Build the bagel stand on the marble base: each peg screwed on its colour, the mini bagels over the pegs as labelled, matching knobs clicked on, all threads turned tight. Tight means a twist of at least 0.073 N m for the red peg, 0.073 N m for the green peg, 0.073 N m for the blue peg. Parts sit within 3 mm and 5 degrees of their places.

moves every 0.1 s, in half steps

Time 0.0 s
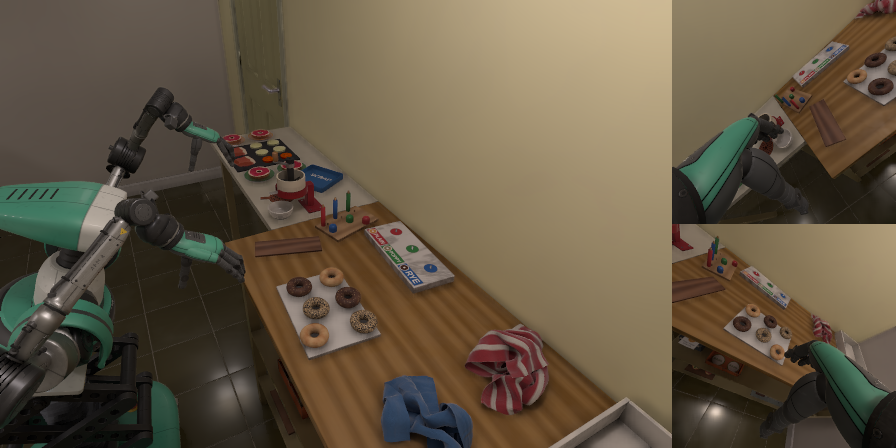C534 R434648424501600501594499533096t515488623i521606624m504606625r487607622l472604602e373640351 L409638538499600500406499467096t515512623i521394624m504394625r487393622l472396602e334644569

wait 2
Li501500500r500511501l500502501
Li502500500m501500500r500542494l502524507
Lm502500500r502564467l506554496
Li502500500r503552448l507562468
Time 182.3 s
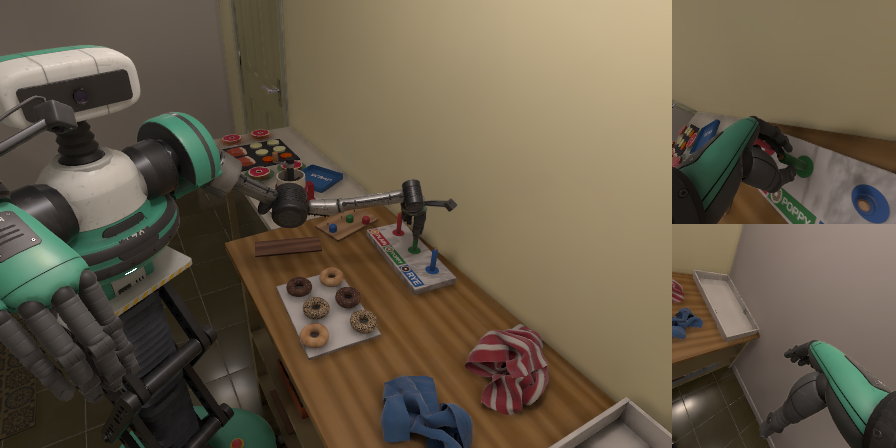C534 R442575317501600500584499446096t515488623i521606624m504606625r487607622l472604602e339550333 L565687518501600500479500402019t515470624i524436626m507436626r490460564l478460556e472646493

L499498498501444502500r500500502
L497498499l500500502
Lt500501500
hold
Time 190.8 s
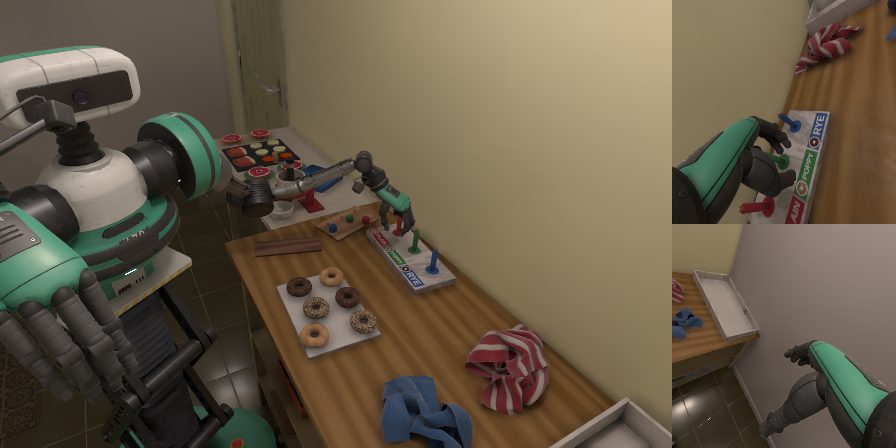C534 R442575317501600500584499446096t515488623i521606624m504606625r487607622l472604602e339550333 L543676507501600501408501539037t513478624i524426626m507427625r490458560l478460554e445654518

L394520447499496503500t502520501i499482500m500481501r500503504l501501506
L394524447t501520500i500482500m500482500r500501504l501501505
L396526446499498503500t501517500i500484500m500484500r500500504
L396528446499498503500i500491500r500500502
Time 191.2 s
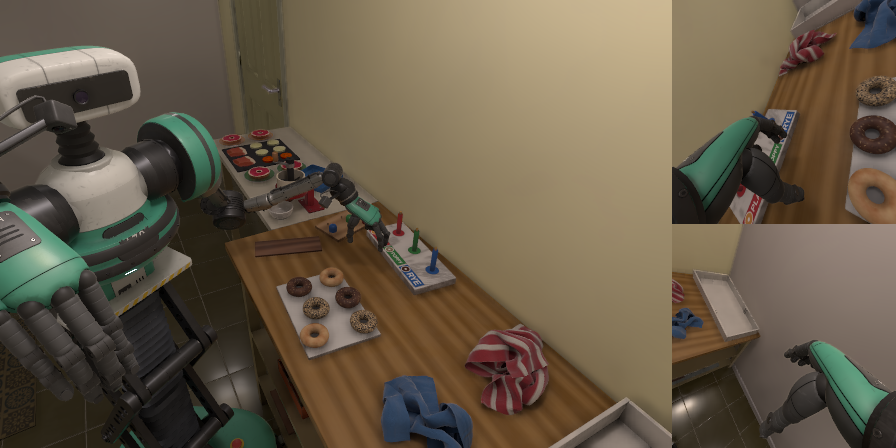C534 R442575317501600500584499446096t515488623i521606624m504606625r487607622l472604602e339550333 L521680496501600500407501537082t515502625i524404626m507405626r490460565l479461559e424663515

L398532447r500500502
L401536449499498503500
L418542458e408500478
L442542471e429484502
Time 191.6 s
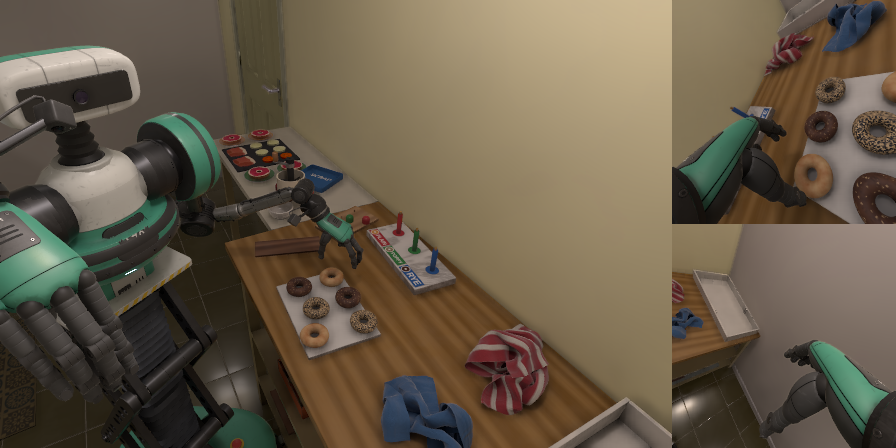C534 R442575317501600500584499446096t515488623i521606624m504606625r487607622l472604602e339550333 L502688486501600500407501536087t515505625i524402626m507402626r490460566l479461559e403665510

L470530485e462484513
L490512495e486492509
Le499500503
L502500499500498500500
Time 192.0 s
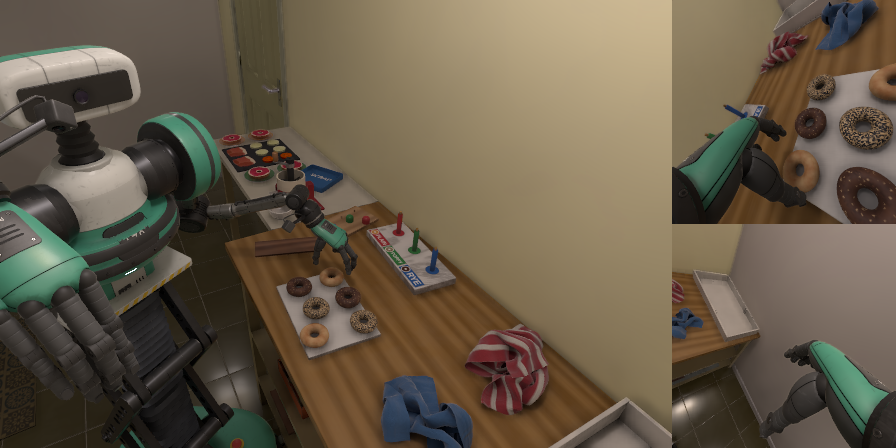C534 R442575317501600500584499446096t515488623i521606624m504606625r487607622l472604602e339550333 L500691485501600500407500536087t515505625i524402626m507402626r490460566l479461559e398663512

L500500500
hold
hold
hold
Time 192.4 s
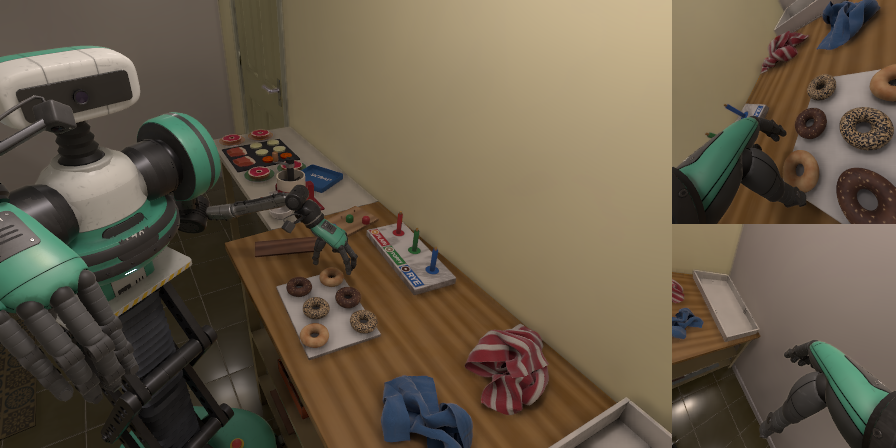C534 R442575317501600500584499446096t515488623i521606624m504606625r487607622l472604602e339550333 L500690485501600500406501535087t515505625i524402626m507402626r490460566l479461559e398663511

L492524507t500498500m500501500e487482523
L485548511t500491502i500503501m500504500r500500499l500500499e475476527
L486556509t500498500i500501500m500501500r500500499l500500501e476486510
L495546504t500491501i500504501m500504500r500500498l500500499e487498494
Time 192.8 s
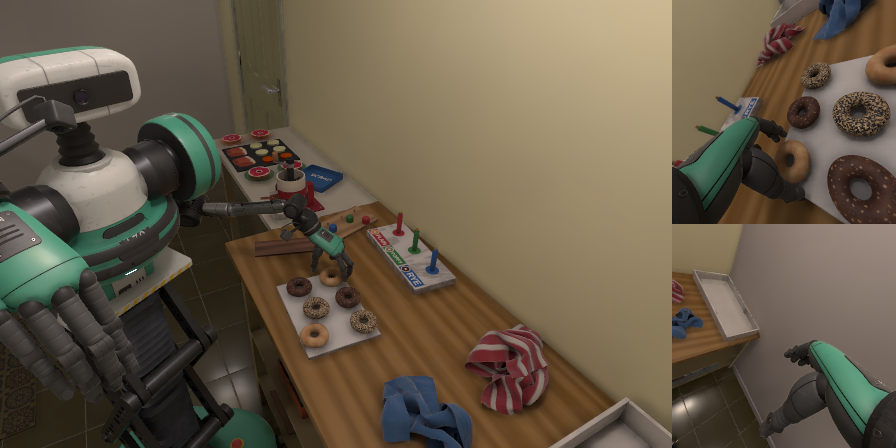C534 R442575317501600500584499446096t515488623i521606624m504606625r487607622l472604602e339551333 L498699487500600500406500535080t515500625i524404626m507405626r490460565l479461559e394660515

L500526500t500486501i499507501m500507500r500500497l501500497
Lt500503500i500498500m500499500r500500501l501500500
Lt500509499i500497499m500496500l500500501
Lt500513498m500494500r500500502
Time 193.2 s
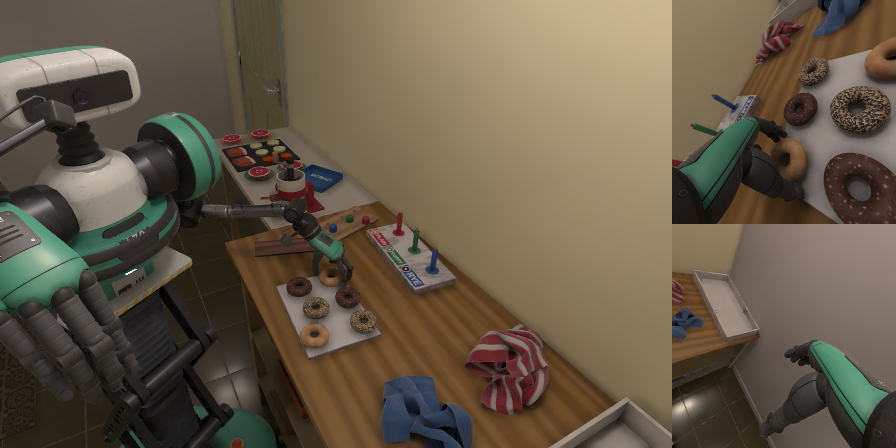C534 R442575317501600500584499446096t515488623i521606624m504606625r487607622l472604602e339550333 L498702487501600500406501535081t515500626i524404626m507404626r490460566l479461559e394660514

Lt500505499i500498499m500503500r500500501l500500501
Lt500495499i500505499m500511499
Lt500489500i500510500m500511500
Li500511500m500512500
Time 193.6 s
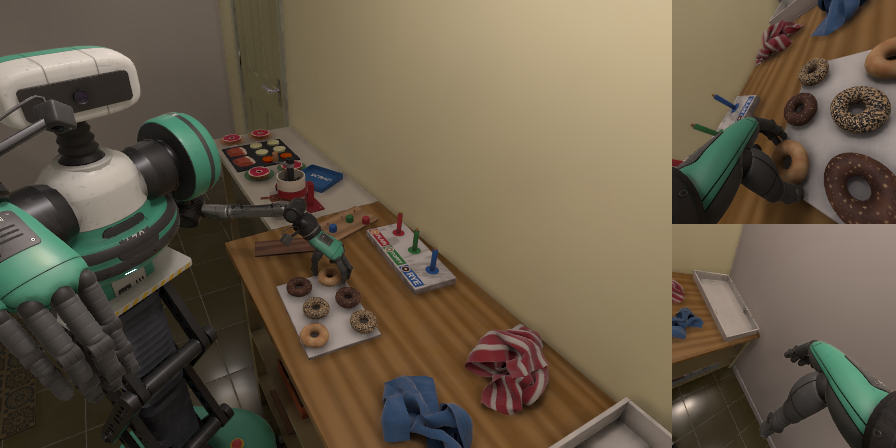C534 R442575317501600500584499446096t515488623i521606624m504606625r487607622l472604602e339550333 L498702487501600500406501535070t515496625i524411625m507413625r490460566l479461560e394660514

Lt500490500i500512500m500505500
Lt500499500i500499500m500501500
Lt500495500i500498500m500502499r500500498l500500498
Lr500500497
L500496500t500494500i500502500m500504499l501500497
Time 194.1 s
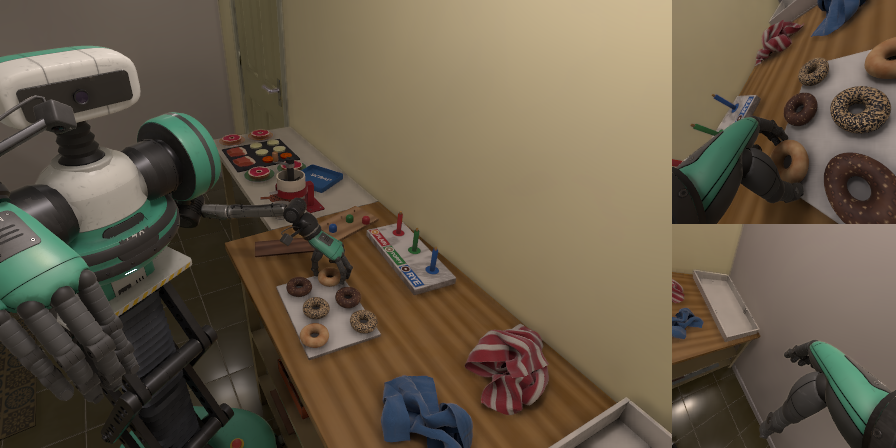C534 R442575317501600500584499446096t515488623i521606624m504606625r487607622l472604602e339550333 L498702487501600500406501535066t516495625i524413626m507414625r490460564l479461558e394660514

L500480500m500505500r500500497
L503462503r500500497l501500498
L518442517500498500500i500502500m500505500l500500498
L536430532500496500500t499495500r500499498
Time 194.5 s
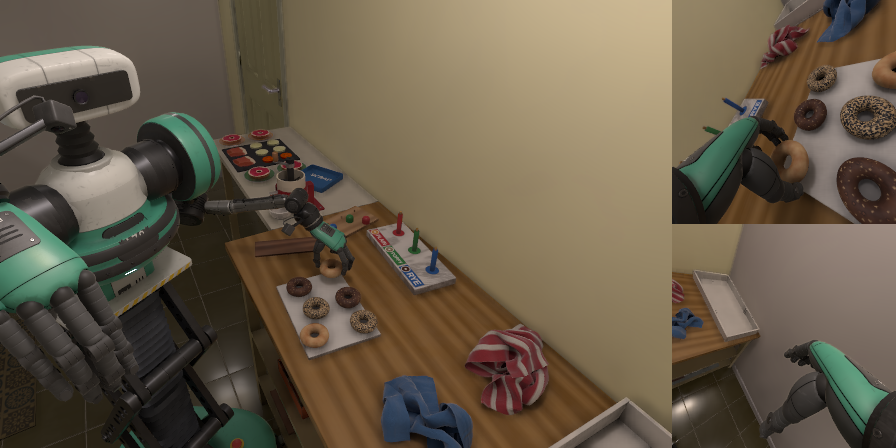C534 R442575317501600500584499446096t515488623i521606624m504606625r487607622l472604602e339550333 L500693489501600500406501534065t516494625i524414626m507415625r490460561l479461555e396660516

L555432551500494500500
L568444564500494500500t500494500m500505499r500499499l500499499
L575454572500494500500
L575462574500494500500i500502500r499499499l500499499
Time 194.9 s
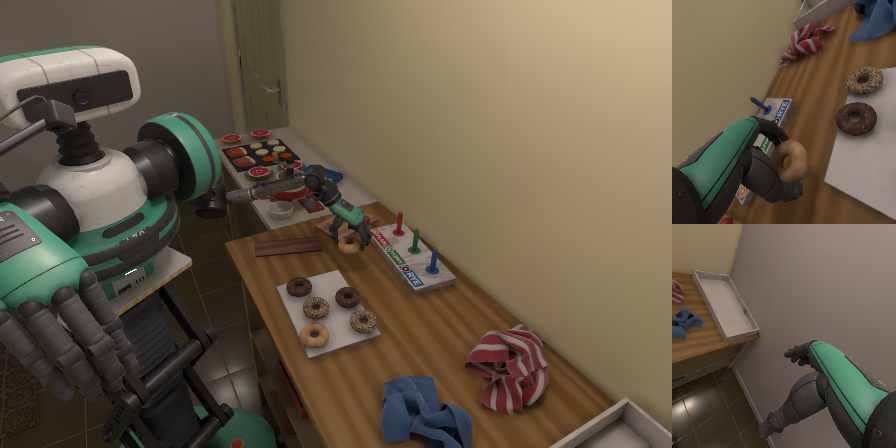C534 R442575317501600500584499446096t515488623i521606624m504606625r487607622l472604602e339550333 L514681502500600500405500530063t515494625i524415626m507416625r490459560l479460554e410659522

L576468576500492500500
L578470575500492500500
L578472577502494499500
L578476577502494499500
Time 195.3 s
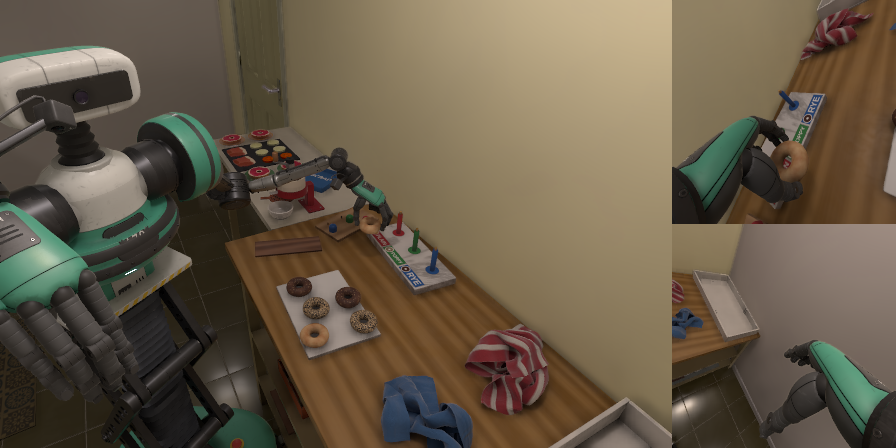C534 R442575317501600500584499446096t515488623i521606624m504606625r487607622l472604602e339550333 L531675518500600500403500526062t515493625i524416626m507416625r490459559l478460554e427654527

L578480577502492499500
L578482577502492499500
L578486577501494497500
L578490575501494497500
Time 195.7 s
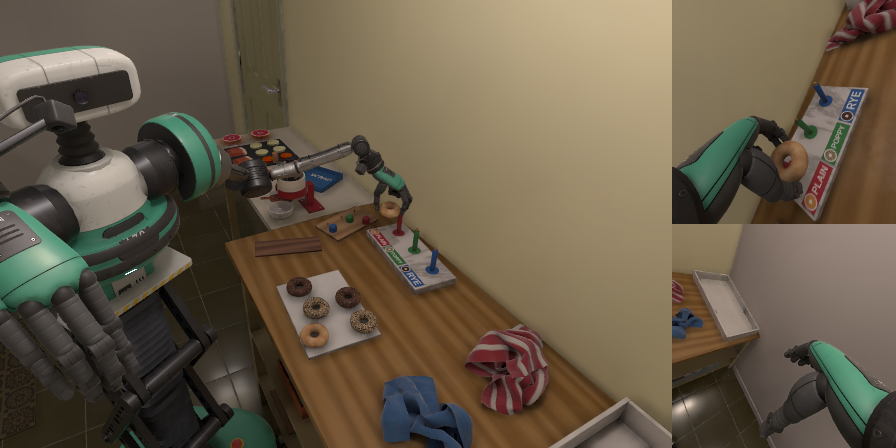C534 R442575317501600500584499446096t515488623i521606624m504606625r487607622l472604602e339550333 L545672532500600499402500522061t515493625i524416626m507417625r490459559l478460554e442645529

L564504565502494499500t500494500i500502500m500505500
L548516549
L526516527
hold
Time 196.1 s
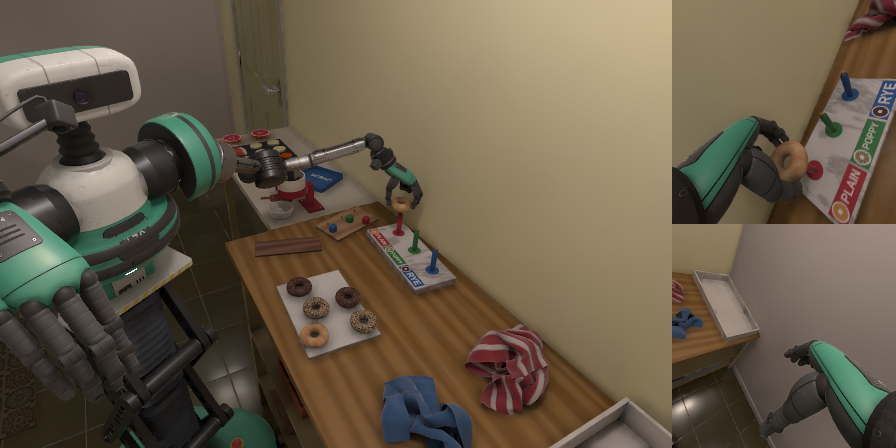C534 R442575317501600500584499446096t515488623i521606624m504606625r487607622l472604602e339550333 L556674543500600499402500519060t515492625i524417626m507418625r490459559l478460554e453636529

hold
L497502499501498497500
hold
hold
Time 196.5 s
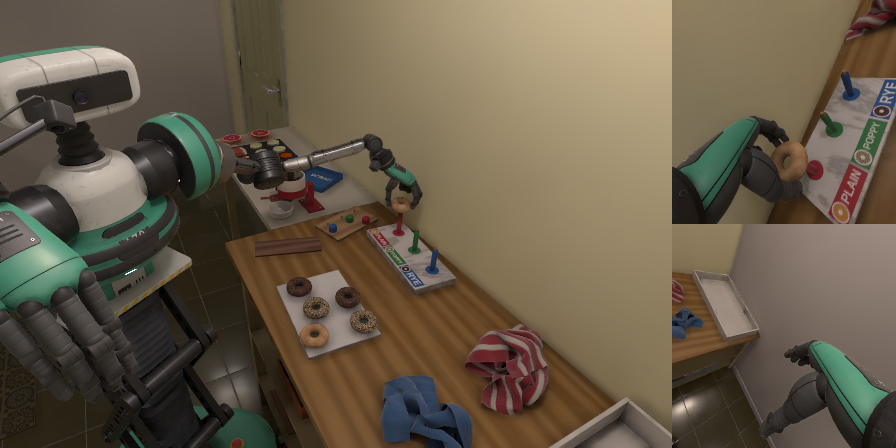C534 R442575317501600500584499446096t515488623i521606624m504606625r487607622l472604602e339550333 L556674543501600500402501518059t515492625i524417626m507418625r490459559l478460554e452637529

L503520495
L504540492
L503558495t500494500i500502500m500505499
L501566497
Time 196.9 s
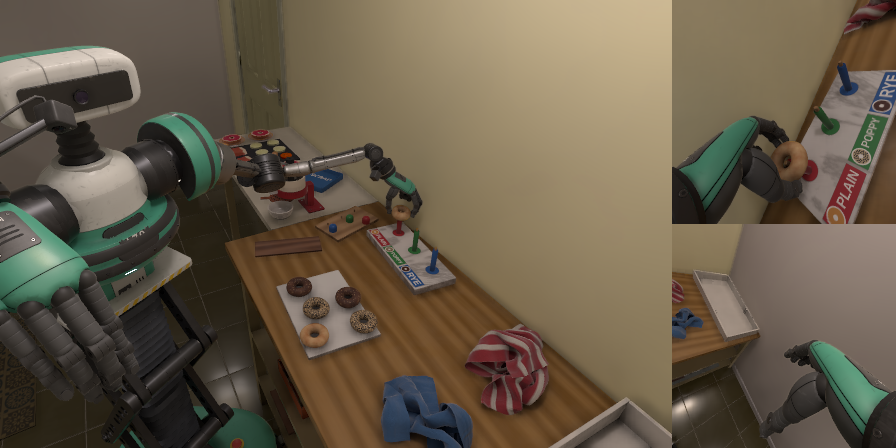C534 R442575317501600500584499446096t515488623i521606624m504606625r487607622l472604602e339550333 L557683542501600500402501518058t515491625i524418626m507418625r490459559l478460554e453639527

L500574500
L498572501
L498558501
L500542500
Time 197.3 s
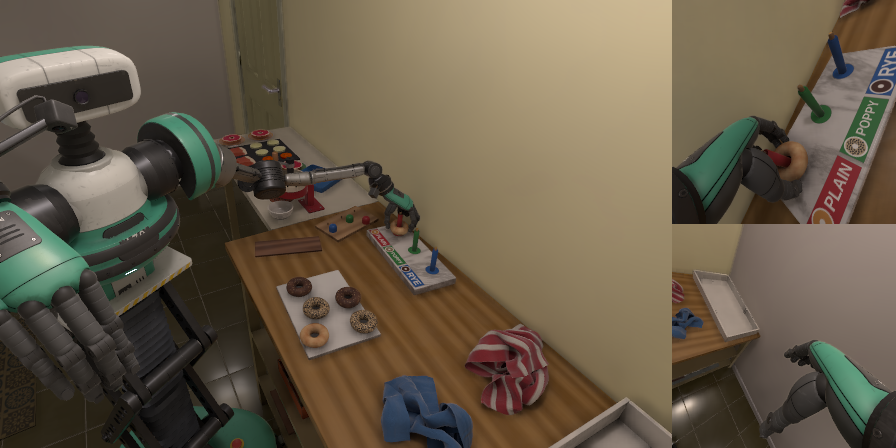C534 R442575317501600500584499446096t515488623i521606624m504606625r487607622l472604602e339550333 L557697542501600500402501518058t515491625i524418626m507419625r490459559l478460554e453643524

L500522500
hold
hold
L500498500501500502500t500497500m500502500
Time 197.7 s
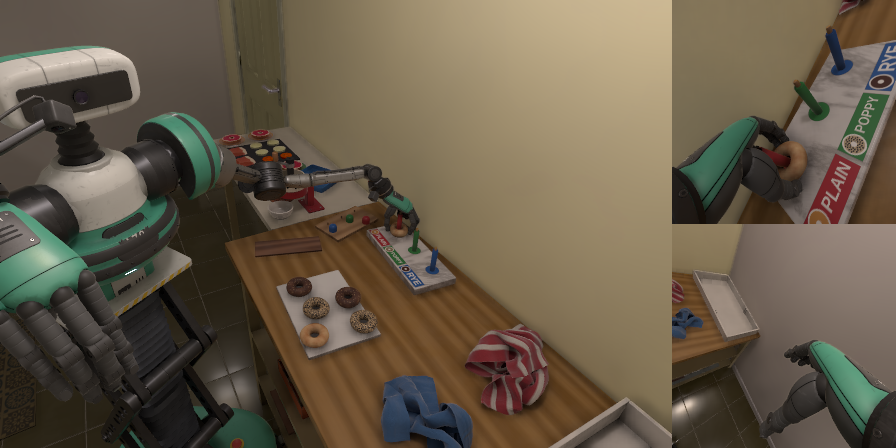C534 R442575317501600500584499446096t515488623i521606624m504606625r487607622l472604602e339550333 L557699542501600500402501518057t515491625i524418626m507419625r490459559l478460554e454643523

L500494500t500501500i499500500m500501500
L502476499i500499500m500499500
L502454499t500502500i500498500m500498500
L500424500t500502500i501497500m500497500
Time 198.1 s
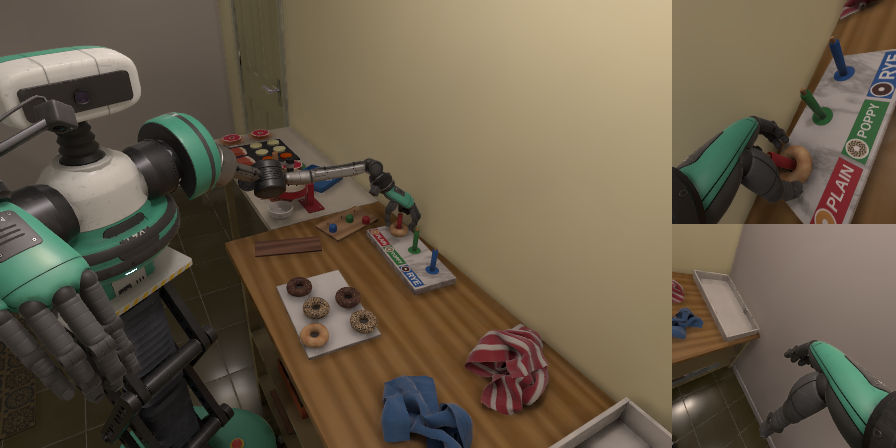C534 R442575317501600500584499446096t515488623i521606624m504606625r487607622l472604602e339550333 L557694542500600500402500518059t515492625i524417626m507418625r490459559l478460554e453642524

L498406494t500505500i500493500m500492500r500500502l500500501
L487412468t500511500i500488500m500488500r500501504l500501503
L475432439t500512500i500487500m500486500r500501505l501502503
L463458413t500508500r500501504l501501503
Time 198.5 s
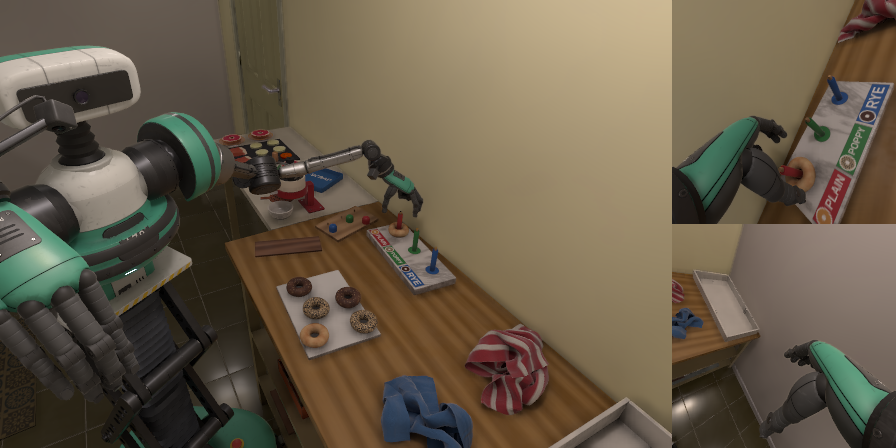C534 R442575317501600500584499446096t515488623i521606624m504606625r487607622l472604602e339550333 L553675534500600501402500518085t515504625i524404626m507404625r490460563l479461557e449641528

L456476401l501501502
L452488394498502501500r500500502l500500502
L450492392e460528494
L448496393e462526494
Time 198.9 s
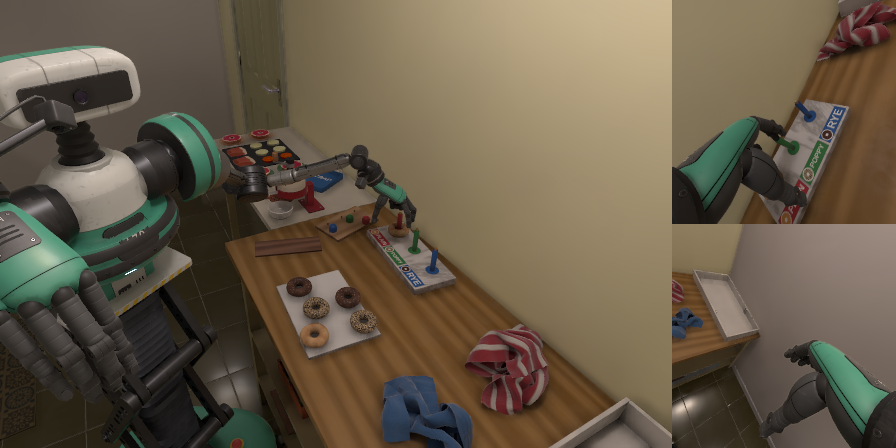C534 R442575317501600500584499446096t515488623i521606624m504606625r487607622l472604602e339550333 L543673512501600501402500519088t515505625i524402626m507402625r490460566l478461559e440648527

L446498396498500501500e468524492
L444498396
L443498397
L443496397
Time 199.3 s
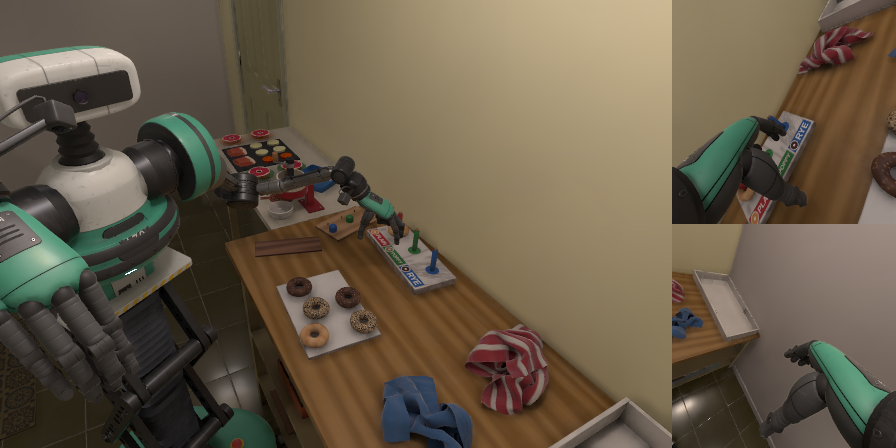C534 R442575317501600500584499446096t515488623i521606624m504606625r487607622l472604602e339550333 L531672491501600501402501518088t515505625i524402626m507402625r490460566l478461559e434653525

L441498399
L437500401
L436502403498502501500
L434504404
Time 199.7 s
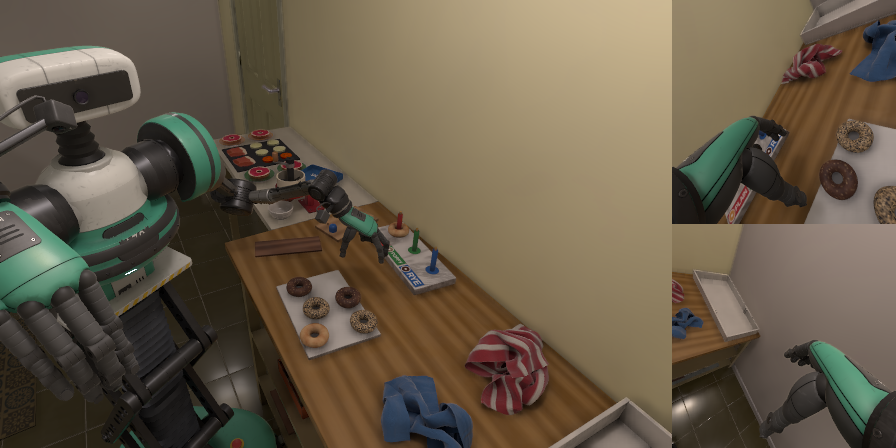C534 R442575317501600500584499446096t515488623i521606624m504606625r487607622l472604602e339550333 L518672470501600501402501518088t515505625i524402626m507402625r490460566l478461559e431656522

L434506404
L433510406e503512484
L431514407e504512482
L430520409
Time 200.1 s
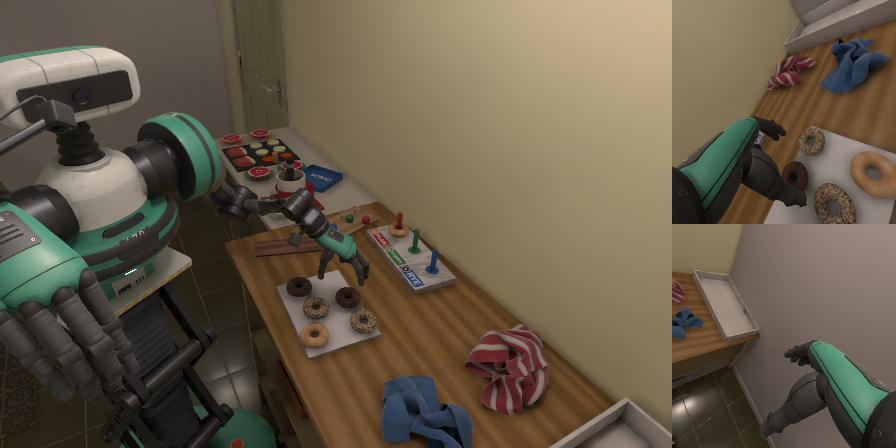C534 R442575317501600500584499446096t515488623i521606624m504606625r487607622l472604602e339550333 L503674450501600501402501518088t515505625i524402626m507402625r490460566l478461559e431659518

L429528412
L431542420
L438554428
L455564447
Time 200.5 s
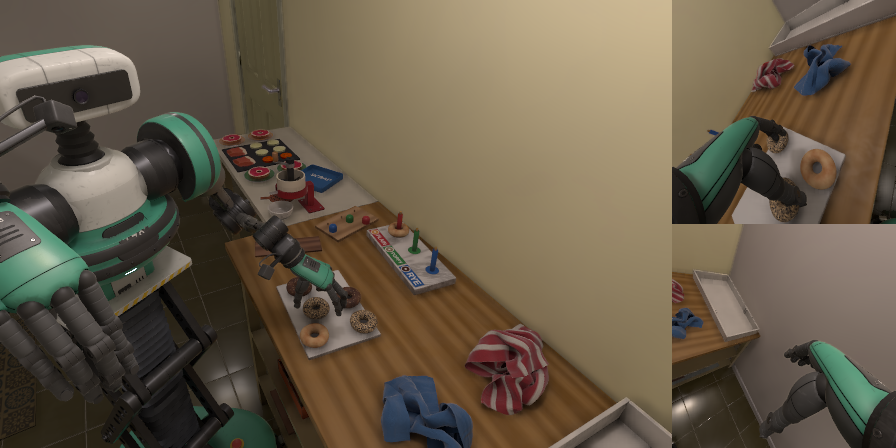C534 R442575317501600500584499446096t515488623i521606624m504606625r487607622l472604602e339550333 L490684434501600501402501518088t515505625i524402626m507402625r490460566l478461559e429664512

L473564469
L487542487
hold
hold
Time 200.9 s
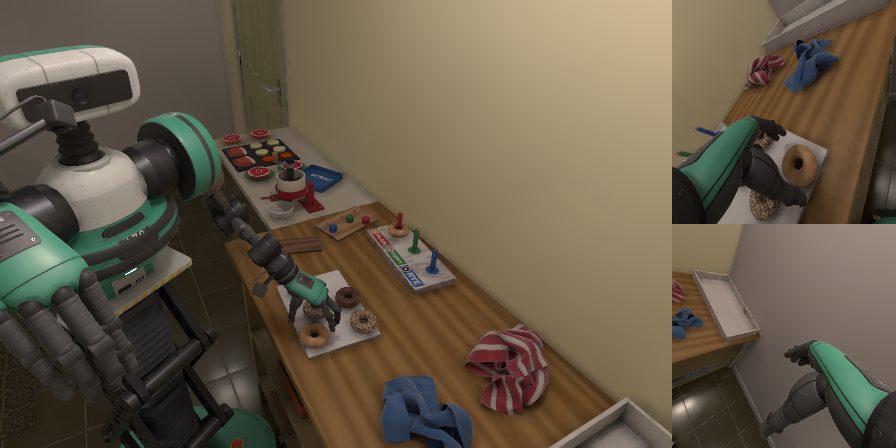C534 R442575317501600500584499446096t515488623i521606624m504606625r487607622l472604602e339550333 L487691432501600501402501518088t515505625i524402626m507402625r490460566l478461559e426665511

hold
L500526500m500501500
L500550500t500494501i499502500m500504500r500500499e491496511
L498554501t500499500i500501500m500501500r500500501
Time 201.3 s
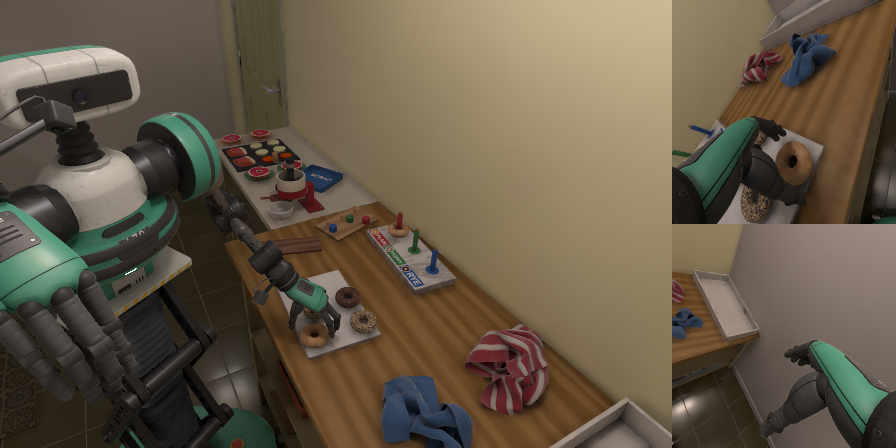C534 R442575317501600500584499446096t515488623i521606624m504606625r487607622l472604602e339550333 L487698432500600501402500518084t515503625i524403626m507404625r490460565l478461559e425665511

L500540500t500496500i500502500m500502500r501500500
L498524501t500490501i500505501m500506500r500500498l501499498
Lt499500500i500501500m500501500r500500499l501500500
L500500500t500504499i500499499m500498500r500500501l500500501
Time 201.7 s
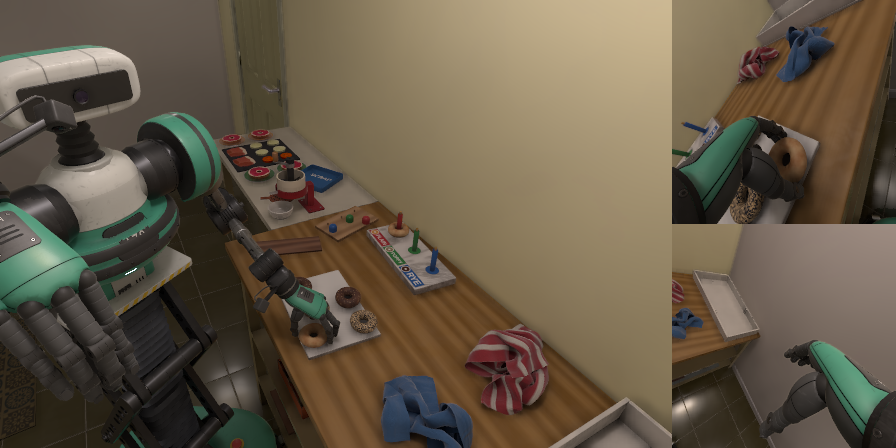C534 R442575317501600500584499446096t515488623i521606624m504606625r487607622l472604602e339550333 L487702432500600501402500518077t515498626i524406626m507407625r490460565l479461558e424665512

Li500497499
Lr500500501l500500501
hold
Lt500495500i500507500m500506500
Lt500489500i500513500m500512500
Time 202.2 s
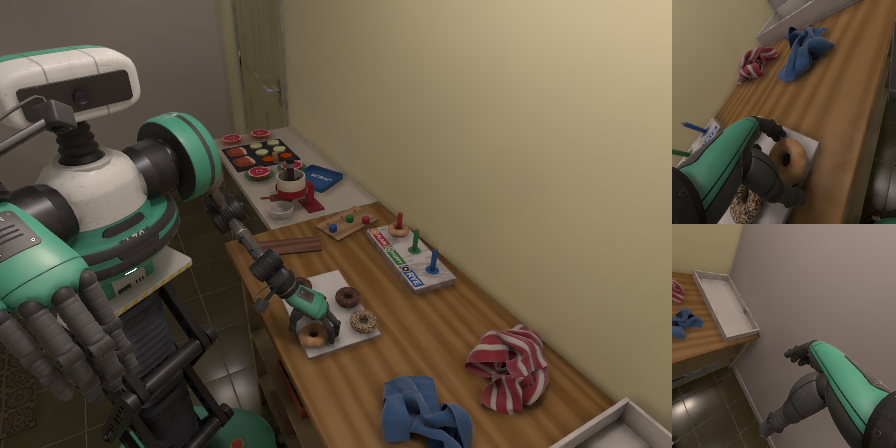C534 R442575317501600500584499446096t515488623i521606624m504606625r487607622l472604602e339550333 L487702432501600501402500518083t515503624i524405625m507404625r490460566l479461560e424665512

L500498500498498501500t500488500i500512500m500512500
Lt500488500i500511500m500512500
L500500500500500500500t500497500i500501500m499500500
L500500500t500494500i500501500m500501499r500500497l500499498
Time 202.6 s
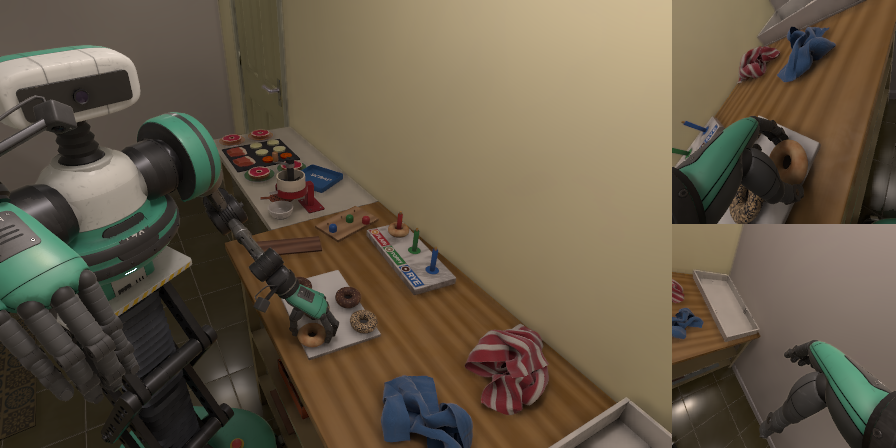C534 R442575317501600500584499446096t515488623i521606624m504606625r487607622l472604602e339550333 L487702432500600500402500518068t515497624i524415625m507414626r490460566l479461560e423665512

Ll501500497
Lt500493500i499503500m500503499r500500497
L500488500i499504500m500504500r500500497l500500498
L500470500i499505500r500500497l500500498
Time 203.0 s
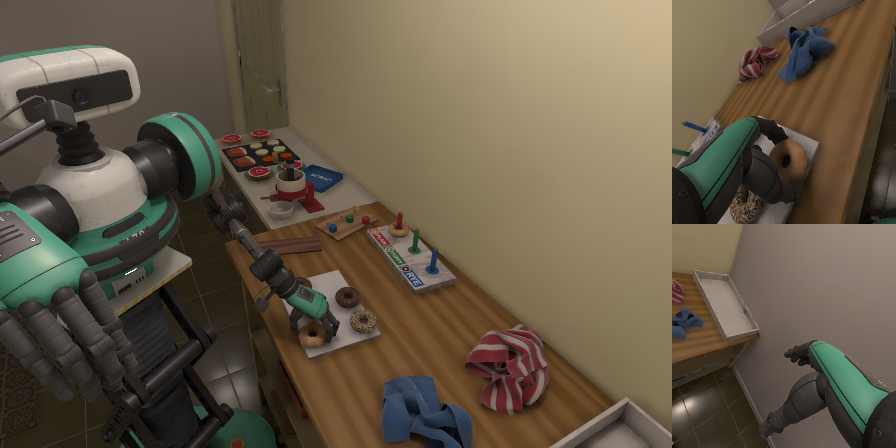C534 R442575317501600500584499446096t515488623i521606624m504606625r487607622l472604602e339550333 L487701432500600500402500518067t515495624i523414625m507413625r490460563l479461557e424665512

L509448509500502500500
L523430524t500494500i500504500r500499498l500499498
L538424544
L552432561
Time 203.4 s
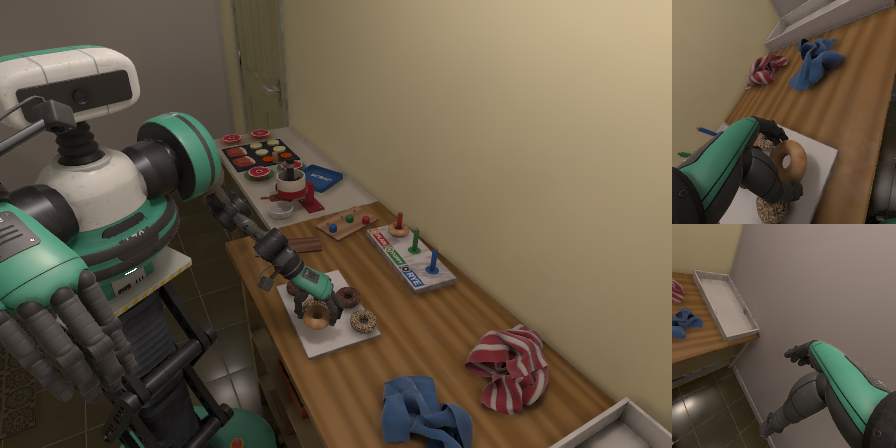C534 R442575317501600500584499446096t515488623i521606624m504606625r487607622l472604602e339550333 L492688436501600500402501519065t515494624i523415625m507414625r490459560l478460554e427663514

L563446576
L568456583
L569466587t501493500i500504500m500504500r499499499
L569472589
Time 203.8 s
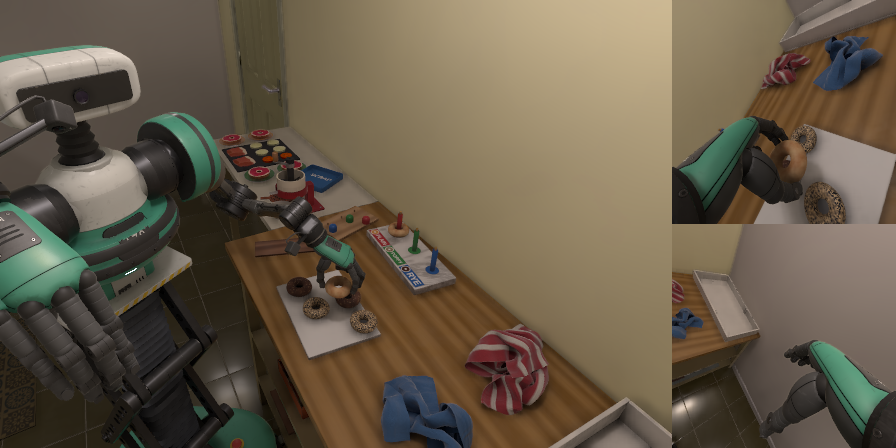C534 R442575317501600500584499446096t515488623i521606624m504606625r487607622l472604602e339550333 L505678453500600500402500519064t515494624i524415625m507415625r490459560l478460554e430658521

L568478591502498499500
L567482594
L563486595
L561486596
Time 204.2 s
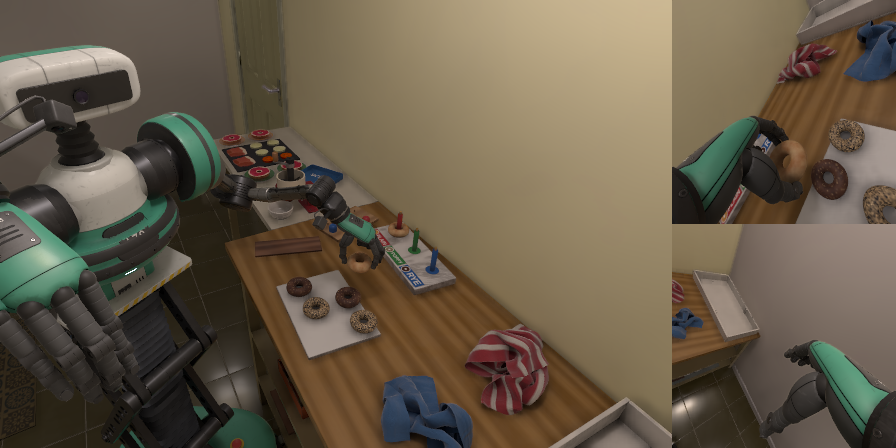C534 R442575317501600500584499446096t515488623i521606624m504606625r487607622l472604602e339550333 L519675472500600500402500519062t516493624i524416625m507415625r490458559l478460554e431654525

L562488597
L560490598
L558492599
L556492599
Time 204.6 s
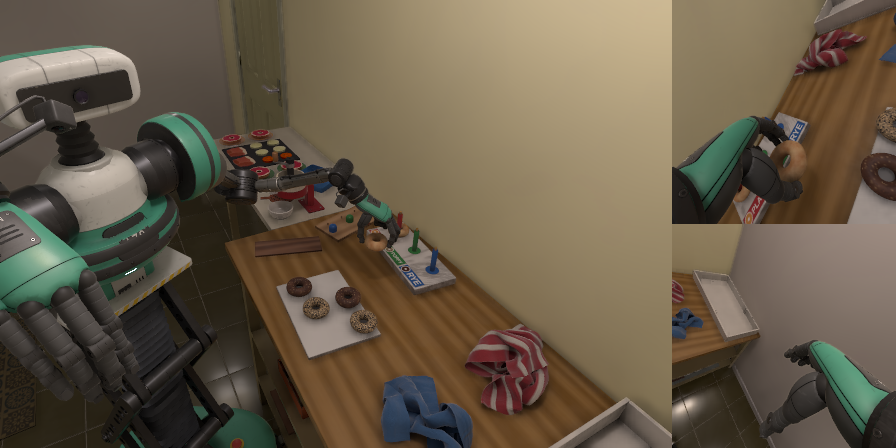C534 R442575317501600500584499446096t515488623i521606624m504606625r487607622l472604602e339550333 L532673493500600500402500519061t516492624i524416625m507416625r490458559l478460554e434650528

L555492602t500493500i500505500m499504499
L553494603
L551494603
L549496604502498499500
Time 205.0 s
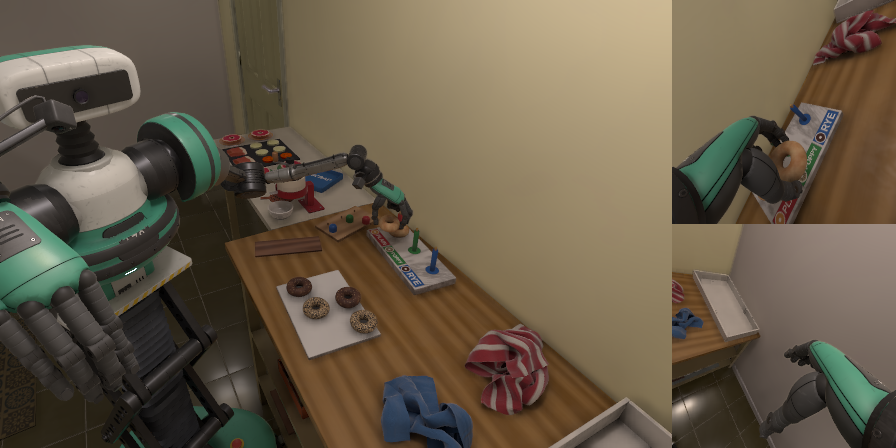C534 R442575317501600500584499446096t515488623i521606624m504606625r487607622l472604602e339550333 L542672511500600499402500519060t515492624i524417625m506417625r490458559l478460554e440645530

L547498604
L544502606
L538510597
L530518578
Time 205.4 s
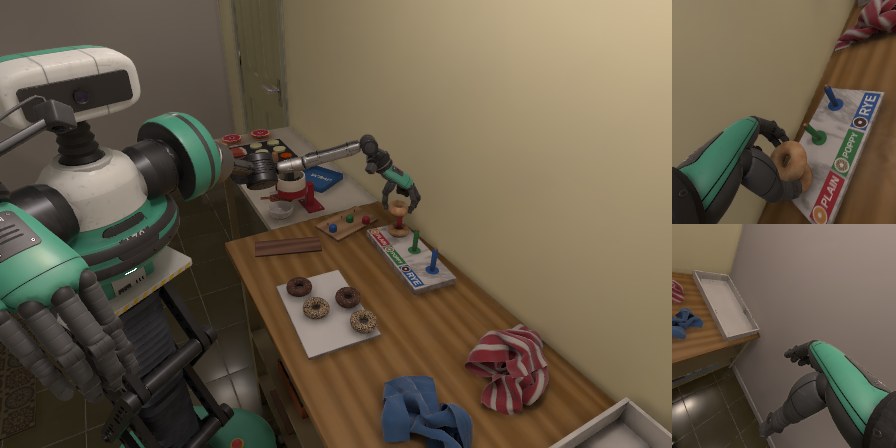C534 R442575317501600500584499446096t515488623i521606624m504606625r487607622l472604602e339550333 L553672535500600499402500519059t515491624i524418625m506417625r490458559l478460554e448638531

L520520553
L508510525
hold
L499498498502500499500
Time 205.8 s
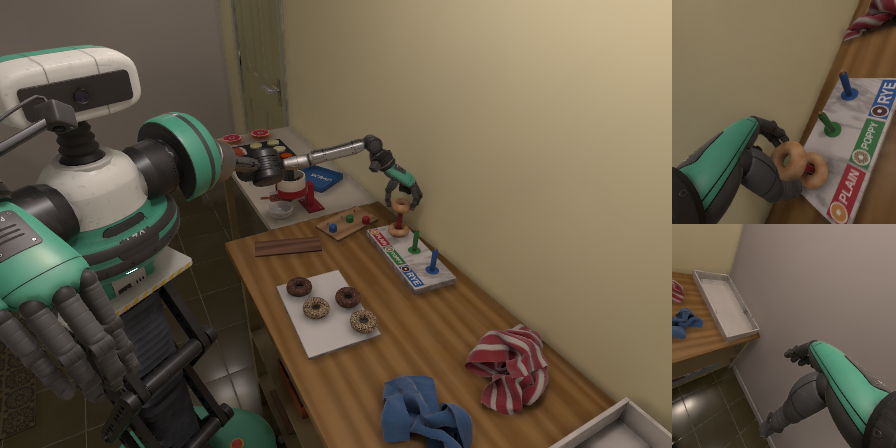C534 R442575317501600500584499446096t515488623i521606624m504606625r487607622l472604602e339550333 L556675542500600499402500519058t515491624i524418625m506417625r490458559l478460554e451636530

hold
L503512497
L506530494e503502497
L506550494e502508493
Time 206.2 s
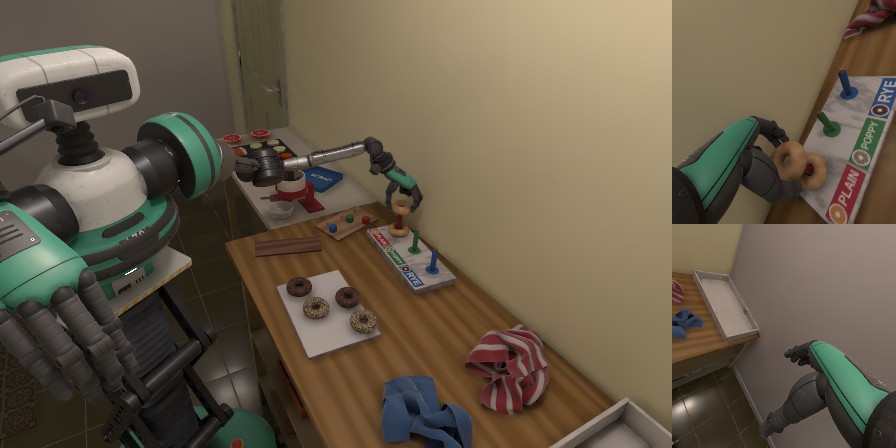C534 R442575317501600500584499446096t515488623i521606624m504606625r487607622l472604602e339550333 L556678542500600500402500519058t515491624i524418625m506418625r490458559l478460554e452636530

L503564497t499494500i499504500m501503500
L499566498
L500554500t499495500i500503500m500503500
L500534500t500495500i500503500m500504500
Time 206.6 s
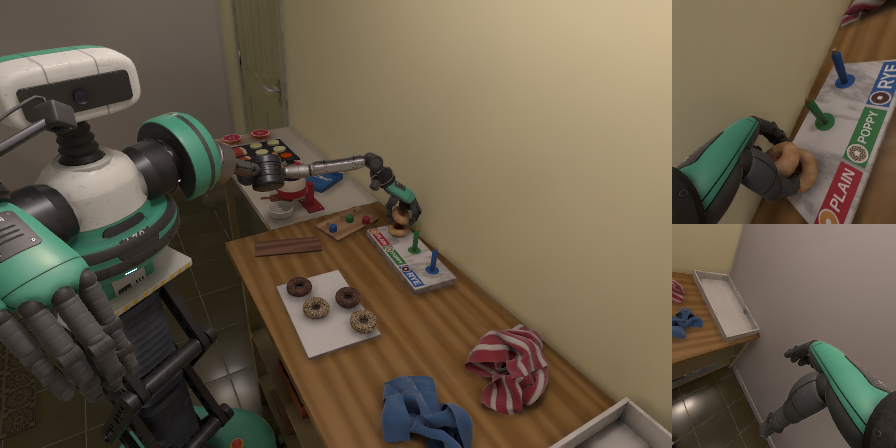C534 R442575317501600500584499446096t515488623i521606624m504606625r487607622l472604602e339550333 L557690541500600500402500519049t515485624i523422625m507421625r490458559l478460554e453639527

L500516500t501500500i501499500m500500501r500501504l500501504
Lt500501500
Lt500502500r500500504l500500503
Lt500501500i500499500r500500503l501500502
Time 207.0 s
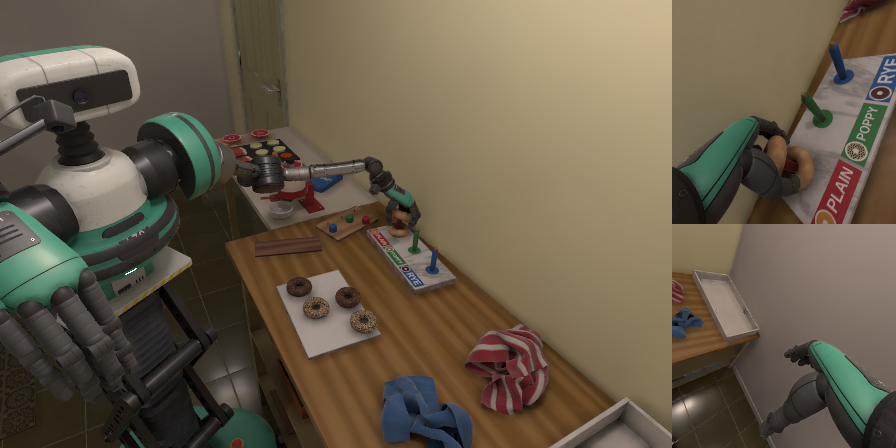C534 R442575317501600500584499446096t515488623i521606624m504606625r487607622l472604602e339550333 L557692541501600500402501519050t515486624i524421625m507421626r490459563l478461558e453640527

Lr500500503
Lr500500503
L500496500500496500500r501501503l500500501
L499492503500488500500r501501503
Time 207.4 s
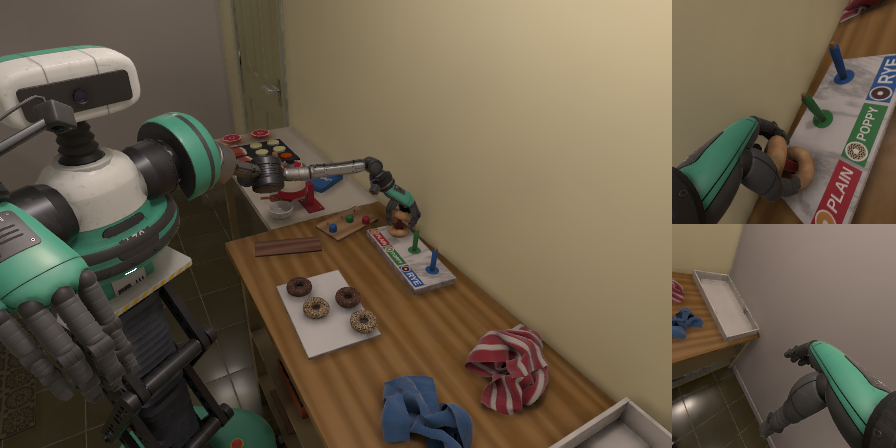C534 R442575317501600500584499446096t515488623i521606624m504606625r487607622l472604602e339550333 L557692541501600500402501518050t515486624i524421625m507421626r490459566l479461559e452640527

L499492503500484500500t499500500
L499490503500484500500
L497490503500484500500t499499500r500500499
L497490503500484500500r499500498
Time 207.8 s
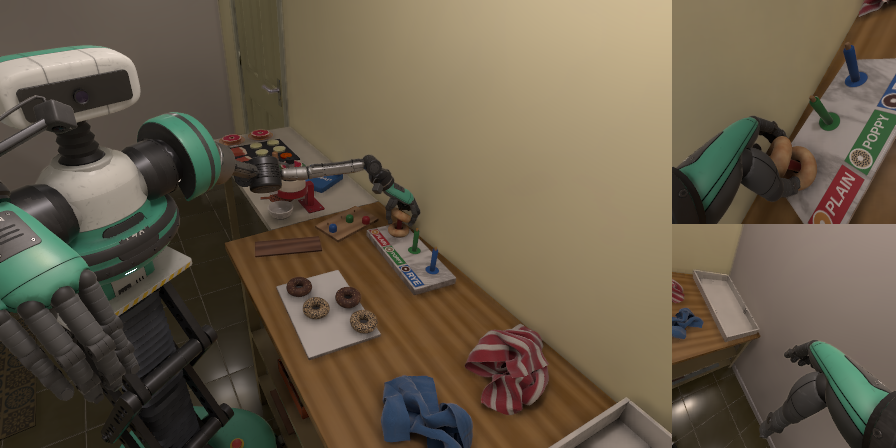C534 R442575317501600500584499446096t515488623i521606624m504606625r487607622l472604602e339550333 L557690542500600500400500506051t515486624i524421625m507420626r491460568l478461559e450641528

L497490503500482500500t500499500
L499490504500482500500
L499492503500488500500m500501499
hold
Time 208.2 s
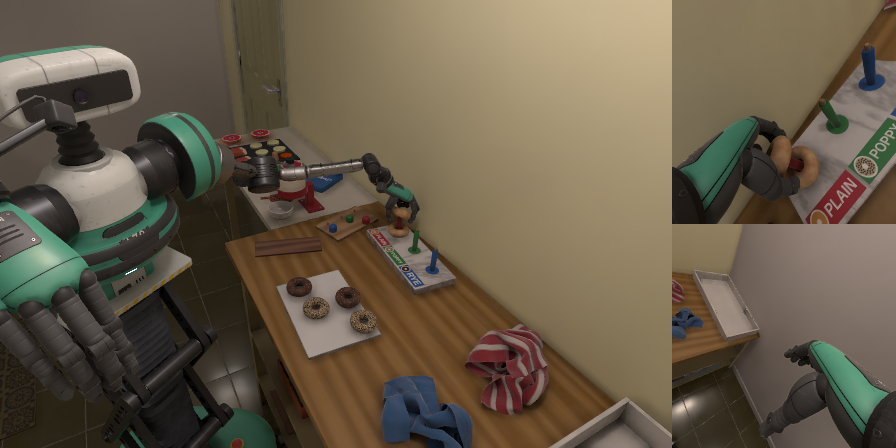C534 R442575317501600500584499446096t515488623i521606624m504606625r487607622l472604602e339550333 L556689543500600500400500494050t515486624i524421625m507420626r490460566l478461559e449641528

Lm499502499
hold
hold
L499500498506500494500m500502500
